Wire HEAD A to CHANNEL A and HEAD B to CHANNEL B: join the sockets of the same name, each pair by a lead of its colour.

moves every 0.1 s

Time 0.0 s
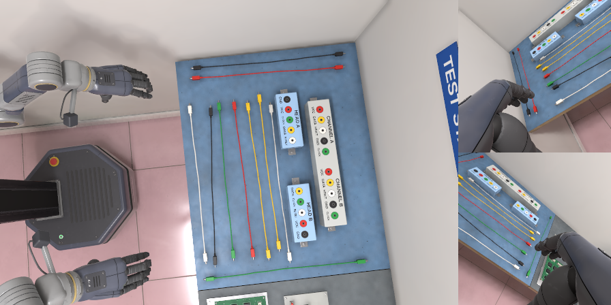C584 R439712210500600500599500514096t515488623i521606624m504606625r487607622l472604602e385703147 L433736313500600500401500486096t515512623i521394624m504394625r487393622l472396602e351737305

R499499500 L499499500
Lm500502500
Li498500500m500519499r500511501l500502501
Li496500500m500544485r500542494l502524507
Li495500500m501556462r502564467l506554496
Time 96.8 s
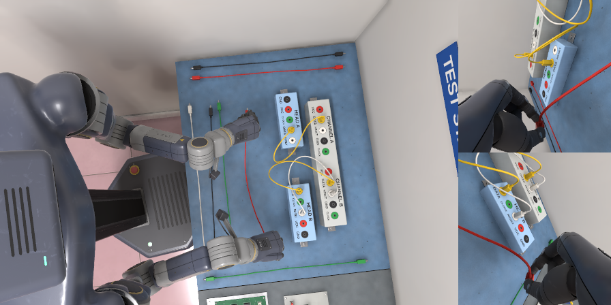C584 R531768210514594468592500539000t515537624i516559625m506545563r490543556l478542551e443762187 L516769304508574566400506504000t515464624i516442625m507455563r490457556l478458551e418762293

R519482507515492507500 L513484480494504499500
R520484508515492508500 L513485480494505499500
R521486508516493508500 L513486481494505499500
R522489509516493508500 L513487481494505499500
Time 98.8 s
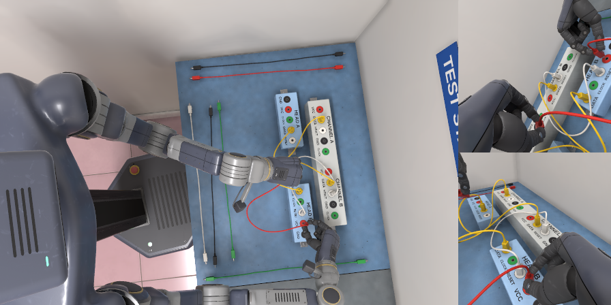C584 R561778224459582540569499573000t516537624i516559625m506545563r490543556l478542551e490747177 L544756265525593528406517531000t515464624i516442625m507455563r490457556l478458551e449757287

hold
Lt503487495
R498499501
L498499501
hold
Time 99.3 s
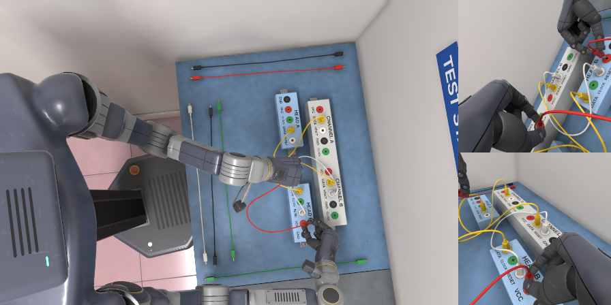C584 R561778224459582540569499573000t516537624i516559625m506545563r490543556l478542551e490747177 L544756265525593528406517531000t515464624i516443625m507455563r490457556l478458551e449757287

hold
L499500501
R499500501501500500500
R498501500503500501500
R498502499504500502500
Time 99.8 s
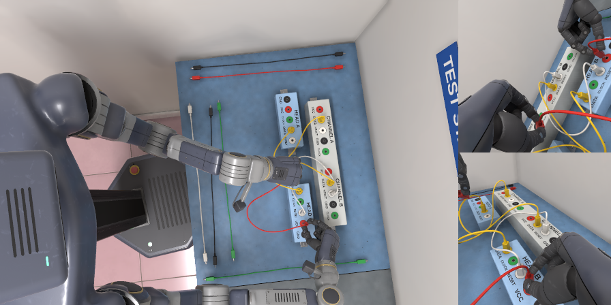C584 R561779224459581542569498573000t516537624i516559625m506545563r490543556l478542551e490747178 L544756266525593528406517531000t515464624i516443625m507455563r490457556l478458551e449757287

R498504499503500502500
R498505500
R498505501
R498504501
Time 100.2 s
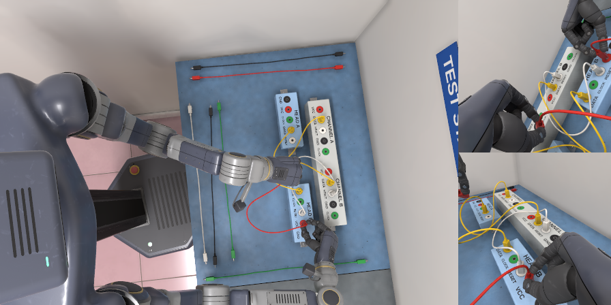C584 R561781224457579544569497572000t517537624i516559625m506545563r490543556l478542551e490747178 L544756266525593528406517531000t515464624i516443625m507455563r490457556l478458551e449757287

R498503501
hold
hold
hold
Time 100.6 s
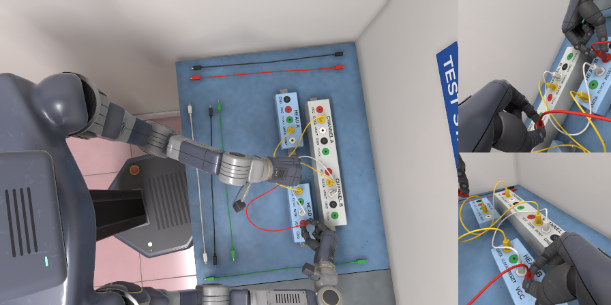C584 R561781224457579544569496572000t517537624i516559625m506545563r490543556l478542551e490747178 L544756266525593528406517531000t515464624i516443625m507455563r490457556l478458551e449757287

hold
R498505500t501522491i504478490m500500501r500500501l500500501
R498508499t503534483i507467482
R497509500t502535482i507466481
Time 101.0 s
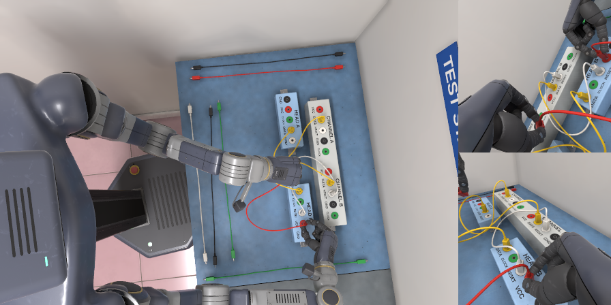C584 R561782224457579545569496572000t518537624i516558625m506545563r490543557l478542551e490747178 L543756266525593528406517531000t515464624i516443625m507455563r490457556l478458551e449757287

R497511500r500501499l501500500
R496512500m500500499e499501497
R495511500
hold
